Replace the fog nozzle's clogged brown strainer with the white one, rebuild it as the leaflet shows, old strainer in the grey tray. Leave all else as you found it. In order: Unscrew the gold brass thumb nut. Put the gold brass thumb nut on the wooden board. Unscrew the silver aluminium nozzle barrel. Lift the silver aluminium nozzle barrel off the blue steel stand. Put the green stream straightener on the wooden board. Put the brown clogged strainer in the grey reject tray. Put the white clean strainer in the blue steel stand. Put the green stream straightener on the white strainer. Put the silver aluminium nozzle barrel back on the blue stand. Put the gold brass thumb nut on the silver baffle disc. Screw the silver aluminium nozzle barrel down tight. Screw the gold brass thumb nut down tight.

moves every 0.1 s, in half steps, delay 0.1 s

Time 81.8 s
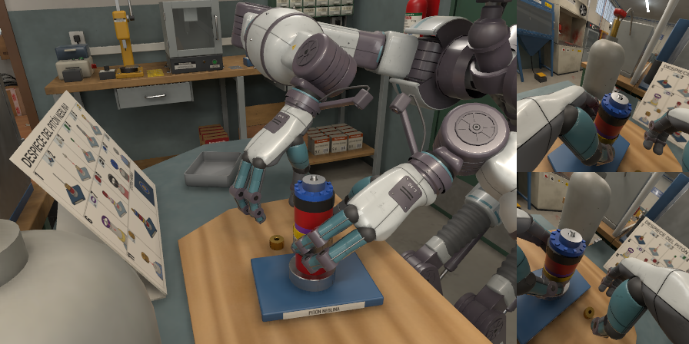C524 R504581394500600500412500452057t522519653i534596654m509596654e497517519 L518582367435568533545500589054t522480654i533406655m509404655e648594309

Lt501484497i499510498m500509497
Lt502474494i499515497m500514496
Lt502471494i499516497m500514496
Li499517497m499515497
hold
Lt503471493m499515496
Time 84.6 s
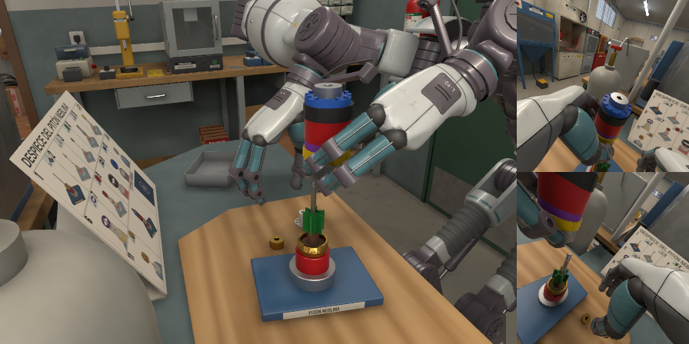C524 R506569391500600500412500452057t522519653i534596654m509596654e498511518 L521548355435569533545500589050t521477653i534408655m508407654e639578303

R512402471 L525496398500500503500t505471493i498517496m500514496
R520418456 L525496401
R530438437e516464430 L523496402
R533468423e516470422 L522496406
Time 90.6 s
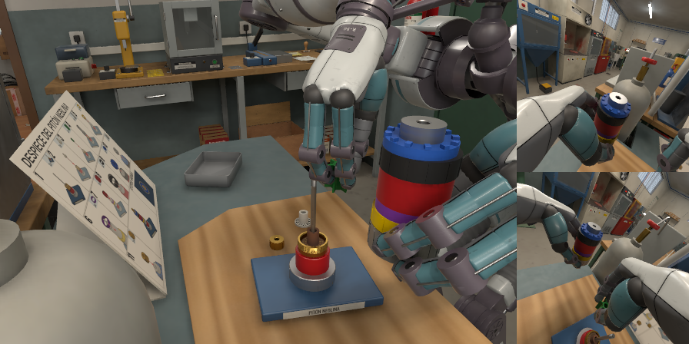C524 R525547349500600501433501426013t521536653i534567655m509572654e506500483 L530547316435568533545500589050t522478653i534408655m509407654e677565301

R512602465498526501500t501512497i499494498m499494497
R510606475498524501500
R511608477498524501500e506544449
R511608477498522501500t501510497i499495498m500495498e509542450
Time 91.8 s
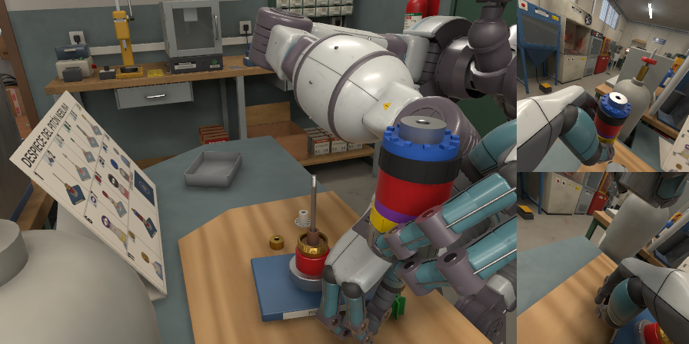C524 R529595337500600500412500452002t522544652i533564654m509568654e510520457 L530547316435568533545500589050t522478653i534408655m509407654e678565301

Rt500504500
Rt500505500
R500492500t500501500i500507500m500506500
R501464502t500495500i500511500m500510500
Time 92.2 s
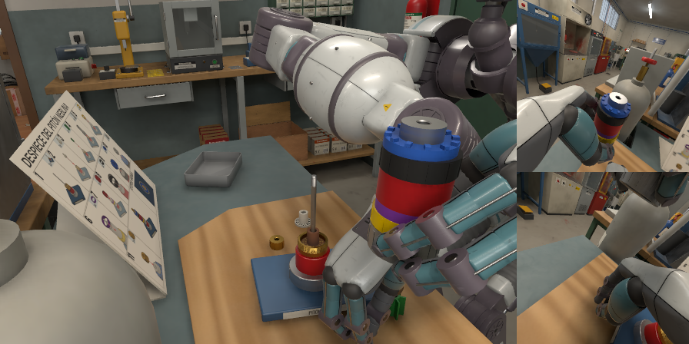C524 R529595337500600500412500452000t522547653i534565655m509566654e511520457 L530547316435568533545500589050t522478653i534408655m509407654e678565301

R498434504t500491500i500513500m500513500
R496412511t500489500i500512500m500512500e503452519
R493402517t500488500i500511500m500512500e503444527
R493396522t500488500i500511500m500511500e502446530
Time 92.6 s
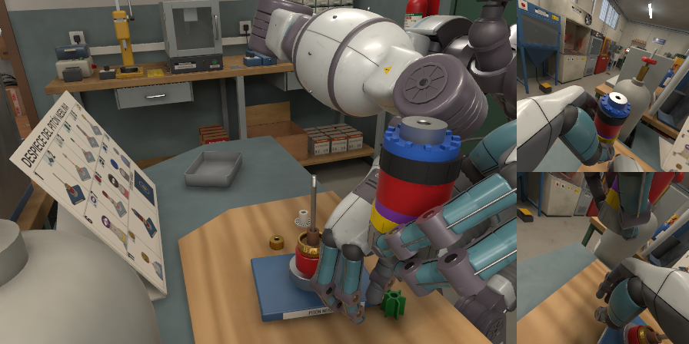C524 R528578339500600500412500452025t521536653i534581654m509581654e511510461 L530547316435568533545500589050t522478653i534408655m509407654e678565301

R491396526t500488500i500512500m500511500e502448533
R488396526t500491500i500509500m500509500e503448534
R487400533i500506500e502452538
R481416551e495460552
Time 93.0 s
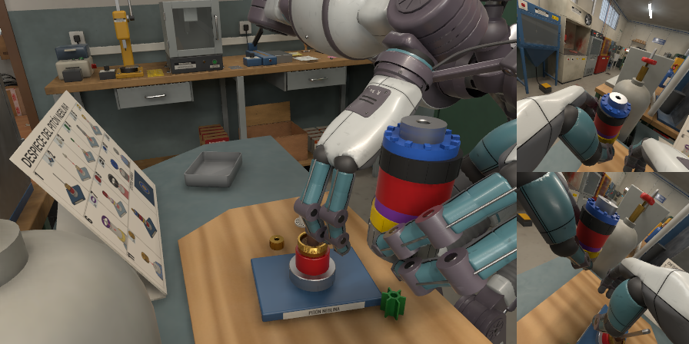C524 R527559344500600500412500452047t521524653i534592654m509592654e511502466 L530547316435568533545500589050t522478653i534408655m509407654e678565301

R474436568e487470567
R468466582e478488581
R468488582e476498582
R475500565e483500566
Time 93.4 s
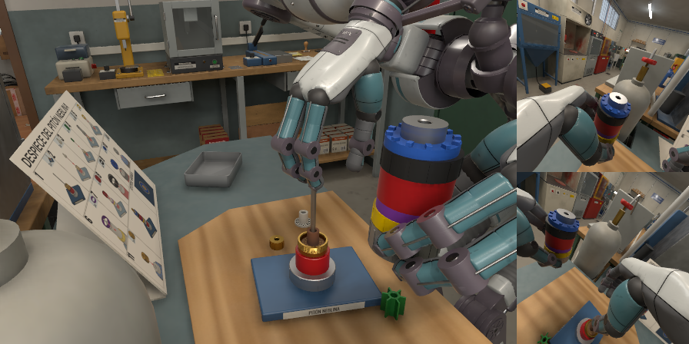C524 R521547359500600500412500452050t521523653i534593654m509594654e508496481 L530547316434568533545500589050t522478653i534408655m509407654e678565301

R483500541
R495500518
hold
hold
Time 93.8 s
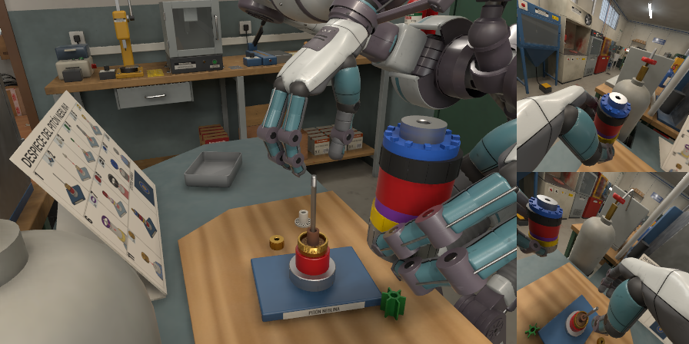C524 R518547367500600500412500452050t521523653i534593654m509594654e506496491 L530547316435568533545500589050t522478653i534408655m509407654e678565301

R500500500
hold
hold
R500532503t500503500i500498500m500498500
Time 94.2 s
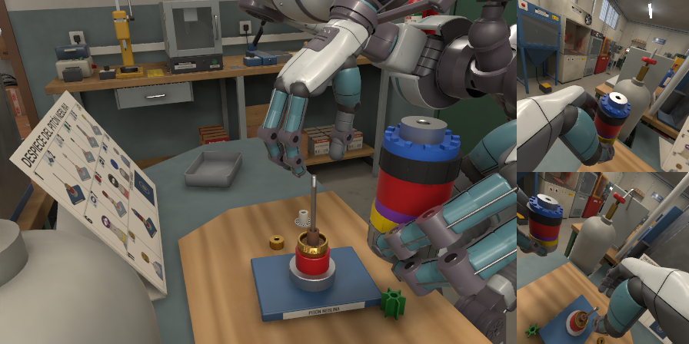C524 R518547367500600500412500452050t521523653i534593654m509594654e506496491 L530547316435568533545500589050t522478653i534408655m509407654e678565301

R500564503t500505500i500495500m500496500
R498580504m500496500e486536499
R498578504t500504500i500495500m500496500e487534501
R500572503t500503500i500495500m500496500e487534501
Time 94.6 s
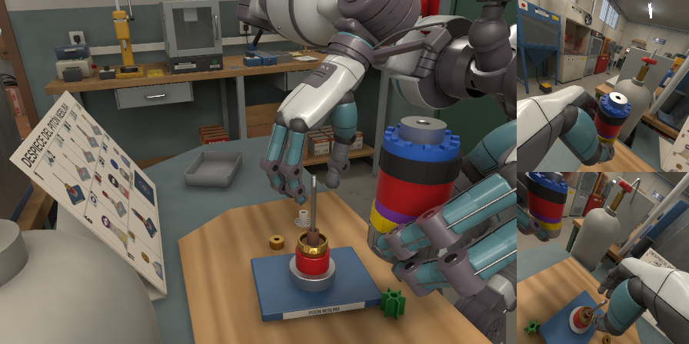C524 R517560367500600500412500452042t521527653i534589654m509590654e504501491 L530547316435568533545500589050t522478653i534408655m509407654e678565301

R501564502t500503500i500495500m500496500e489534496
R500554500t500503500i500495500m500496500e492526497
R501550502t500503500i500495500m500496500e493526495
R501528502t500503500i500495500m500496500e496514498
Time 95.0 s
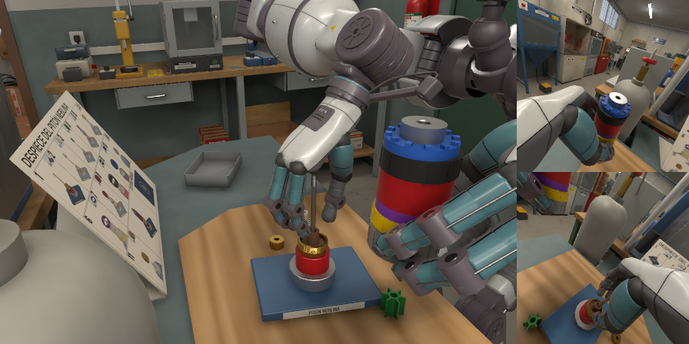C524 R517573367500600500412500452033t522531653i534583655m509585654e501508490 L530547316435568533545500589050t522478653i534408655m509407654e678565301

R501510502t500504500i500495500m500496500e498504501
Ri500495500m500496500
Rt500504500i500495500m500496500
Rt500504500i500495500m500496500
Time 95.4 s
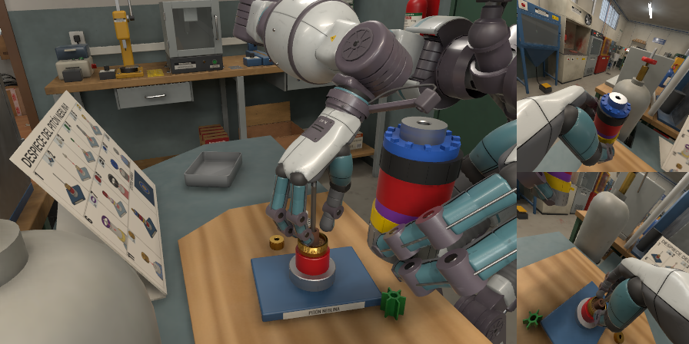C524 R517576368500600500412500452024t522534653i534577655m509580654e501510490 L530547316435568533545500589050t522478653i534408655m509407654e678565301

Rt499504500i500495500m500496500
R500500500t499504500i500495500m500496500
Rt500504500i500497500m500496500
Rt500504500i500500499m500496500
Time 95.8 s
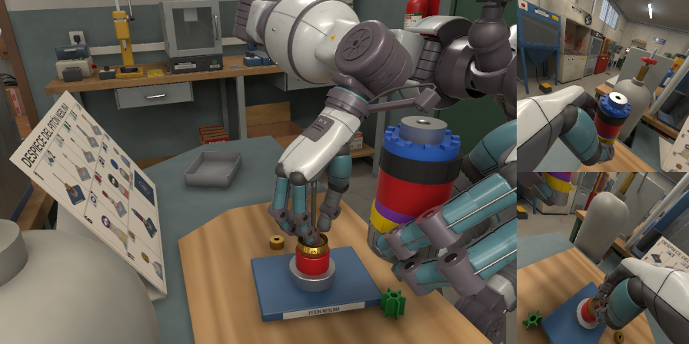C524 R517576367500600500412500452014t521539653i534572655m509575654e501510490 L530547316435568533545500589050t522478653i534408655m509407654e678565301

Rt500504500m500496500
Rt500499500i499501500m500496500
Rm500496500
Rm500495500
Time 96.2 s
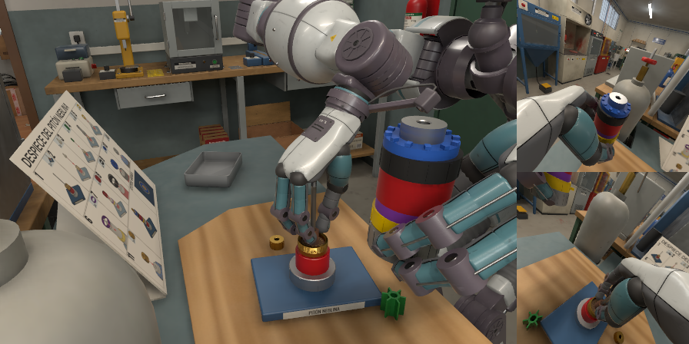C524 R517576367500600500412500452010t521541653i534573655m509571654e501510490 L530547316435568533545500589050t522478653i534408655m509407654e678565301

Rt500505499i500499499m500500499
Rt501508499i500497499m500500499
Rt500507499i500498499
Rm500498499
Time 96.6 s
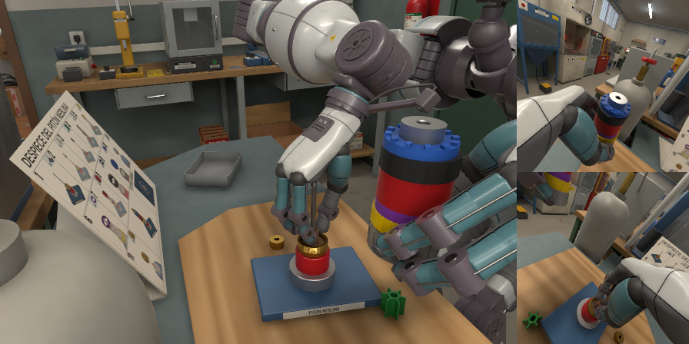C524 R517576367500600500412500452008t521543653i534573655m509570654e501510490 L530547316435568533545500589050t522478653i534408655m509407654e678565301

Rt501505499i499496499m500497499
hold
R500496500t501507498i499495499m500496499
R500472500
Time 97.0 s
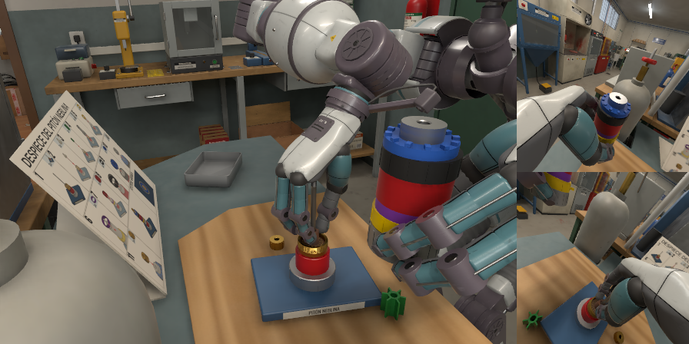C524 R517576367500600500412500452007t521543653i534572655m509569654e501510490 L530547316435568533545500589050t522478653i534408655m509407654e678565301

R500444500 Li497517497m500513497
R501420502e511460509
R501410502e514454509
R500404500t501508498e517452507
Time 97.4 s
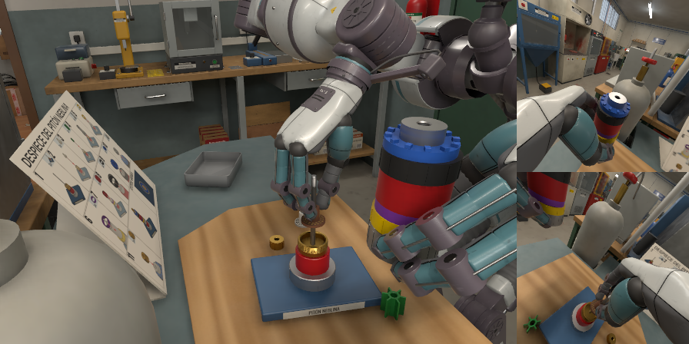C524 R517563367500600500412500452007t521543653i534572655m509569654e502505491 L530547316435568533545500589050t522478653i532408655m509407655e678565301

R498410504i499495498e515458508
R488428529e506470534
R476454558m499496498e496486562
R465480581t501509497e489502584
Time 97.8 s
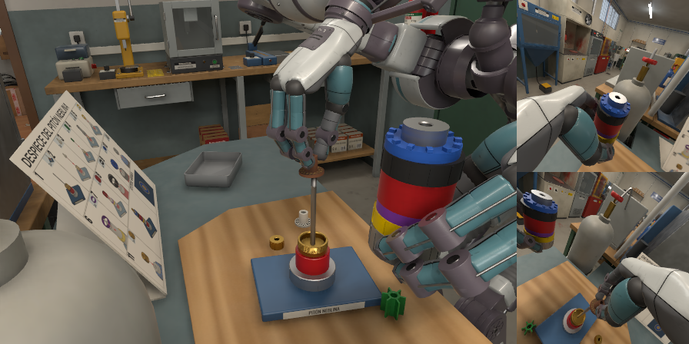C524 R516546371500600500412500452007t521543653i534572654m509569654e505497494 L530547316434568533545500589050t522478653i532408655m509407655e678565301

R460498594e487514597
R460516594e488522601
R461524592i499494498e492524600
R461528592t501510497e496528599
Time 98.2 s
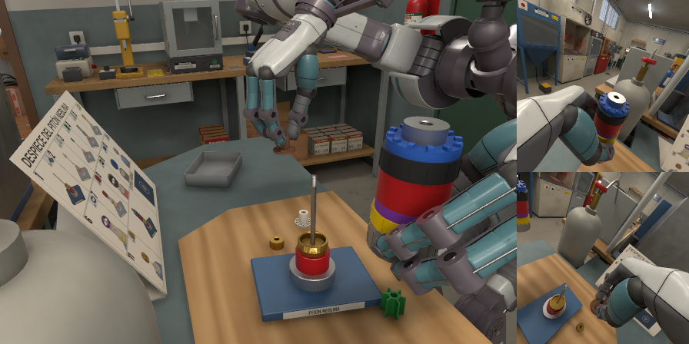C524 R507547391500600499413500452006t521544653i534572654m509569654e502499514 L530547316434568533545500589050t522478653i532408655m509407655e678565301

R461530592e501530601
R461532592e504536598
R462532590e508536597
R463534591e514536594
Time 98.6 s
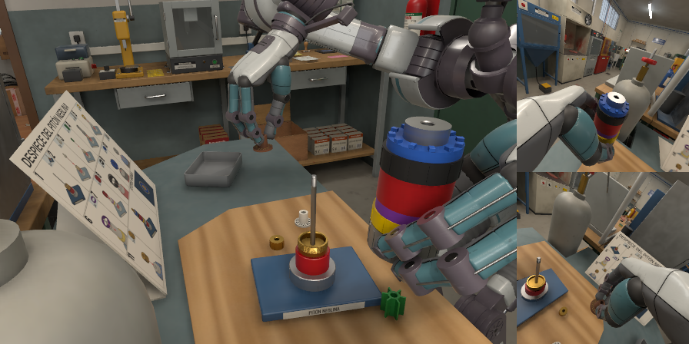C524 R498554413500600500412500452006t521544653i534572654m509569654e503508541 L530547316434568533545500589050t522478653i532408655m509407655e678565301

R463532591e519536598
R461532592e524540596
R460534591e529536594
R462532590e534534590
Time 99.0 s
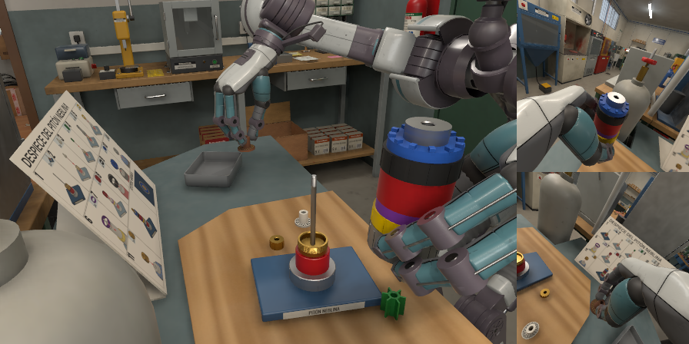C524 R490561430500600500412500452006t521544653i534572654m509569654e506514557 L530547316434568533545500589050t522478653i532408655m509407655e678565301

R462530590e537538587
R463532591e541540586
R464534593e546536582
R463532591e549536580
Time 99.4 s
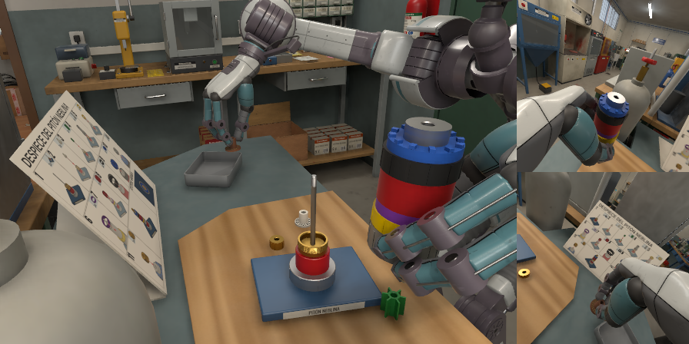C524 R482568450500600500412500452006t521544653i534572654m509569654e514522576 L530547316434568533545500589050t522478653i532408655m509407655e678565301

R460530591e551534573
R461534592e552536569
R463532588e554528564 Lt502470493i499517496m500513496
R468528579
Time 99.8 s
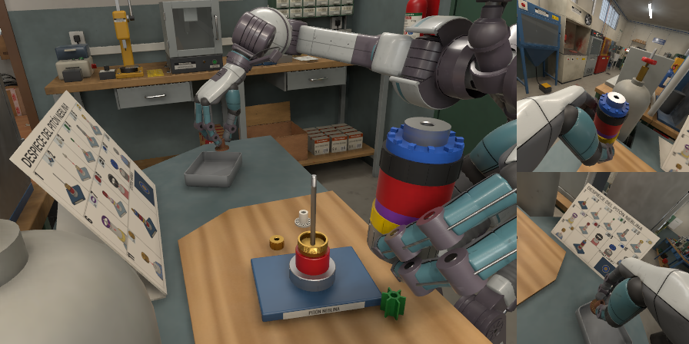C524 R473575469500600500412500452006t521544653i534572654m509569654e525530593 L530547316434568533545500589050t522478653i532408655m509407655e678565301

R475522565
R481516546
R488510529
R493504514
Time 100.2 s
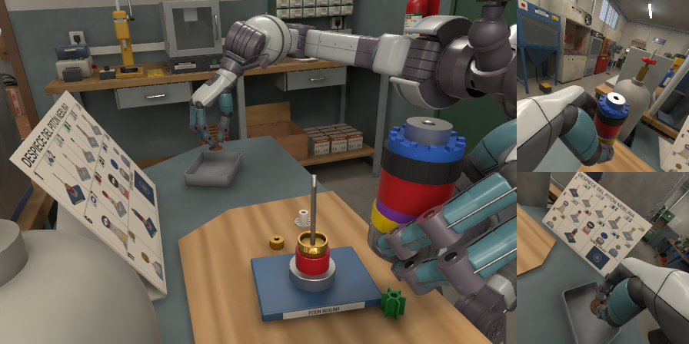C524 R468579482500600500412500452006t521544653i534572654m509569654e534535602 L530547316435568533545500589050t521478653i533408655m509407655e678565301

hold
hold
hold
hold
R500524500
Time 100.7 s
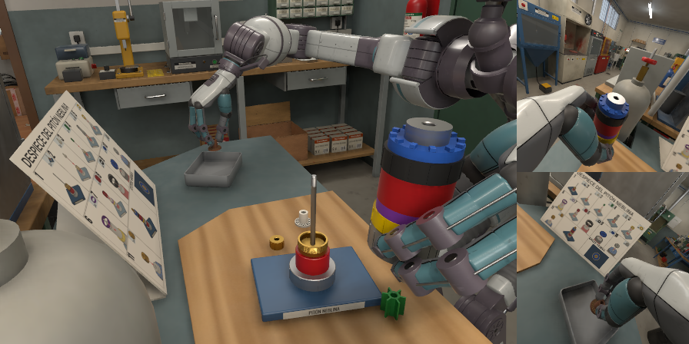C524 R467579483500600500412500452006t521544653i534572654m509569654e535535603 L530547316435568533545500589050t521478653i533408655m509407655e678565301

R500548500
R500560500
R500558500
R501546502
